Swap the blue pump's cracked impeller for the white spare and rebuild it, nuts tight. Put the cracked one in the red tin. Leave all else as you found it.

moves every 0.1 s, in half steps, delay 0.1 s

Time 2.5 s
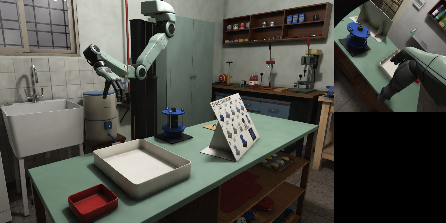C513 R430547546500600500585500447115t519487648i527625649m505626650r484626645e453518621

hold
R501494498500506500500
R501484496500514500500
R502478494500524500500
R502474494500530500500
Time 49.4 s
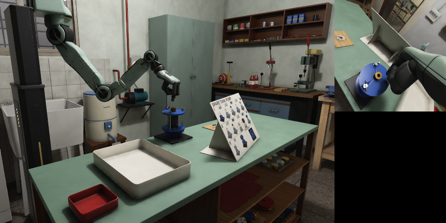C513 R509552569500600500590500456000t527553603i523564651m507552594r487549580e410546583

Rt494442539i505552498m501562550
Rt495447515i507534496m502557528
Ri505519496m501538507
Rt499488497i504507498m501517500
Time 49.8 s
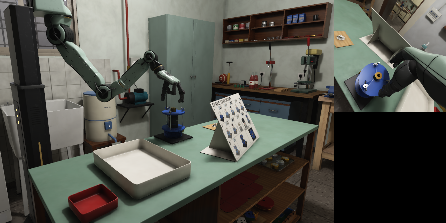C513 R509552569500600500590500456105t520494649i528621651m508614650r487549580e410546583

hold
hold
R502502502t500506501i500498500m500497500
R504504504t500510501i500495500m500494500
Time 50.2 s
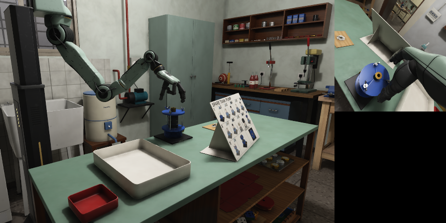C513 R509552569500600500590500456115t519487647i531623650m509626650r487549580e410546583

R504506506t500512501i500493500m500491500
R503506508t500511500i500495498m500490500
R503506508t500510500m500489500
R504504506t500510500i500496499m500489500
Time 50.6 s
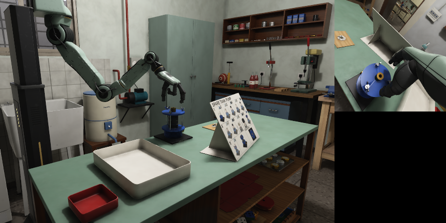C513 R509553570500600500590500456094t519501649i530612651m508616650r487549580e410546584

R502506506t500511500i500493500m500490500
R502506506t500511500i500490500m500490500
R503506508t500510500i500489500m500490500
R503506508t500509500i500490500m500489500
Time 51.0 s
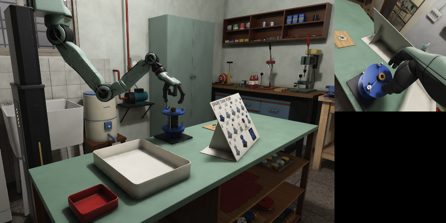C513 R510555571500600500590500456070t519514649i530604650m508602650r487549580e410546585

R504506506t500508500i500490500m500489500
R502506504t500508500i500490500m500489500
R502506504t500502500i500490500m500495500
R502508504t500502500i500495500m500496500
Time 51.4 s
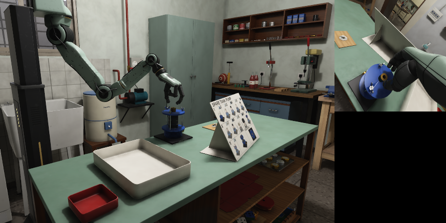C513 R511556573500600500590500456042t519526649i530589650m508586650r487549580e410546585

R502508504t500499500i501500500m500499500
R500508502t500507499i500498500m500495499r500500498
R500510500t500501500i500498500m500499500r500499500
R500510500t500502500m500499500r500500501
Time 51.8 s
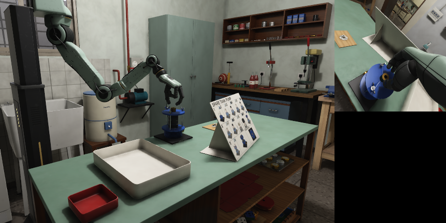C513 R511558574500600500590500456038t519527649i531586650m508583650r487549579e410547586

R500510500t500499500m500502500r500500501
R500510500
R500510500
R500508500
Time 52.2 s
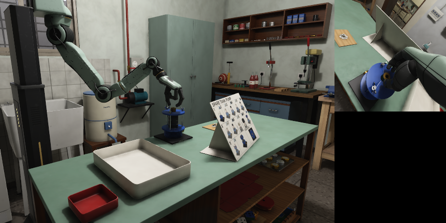C513 R511560574500600500590500456036t519529648i531584650m508584650r487548580e409547586

R500508500
R500508502
R500512502
R500516500
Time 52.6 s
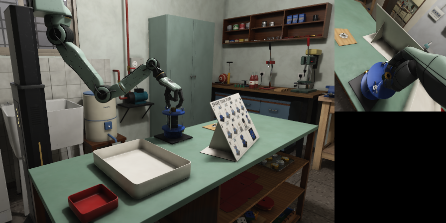C513 R511562574500600500590500456036t519529648i531584650m508584650r487548580e408548586

R498520500
R498520500
R500516500
R500510500
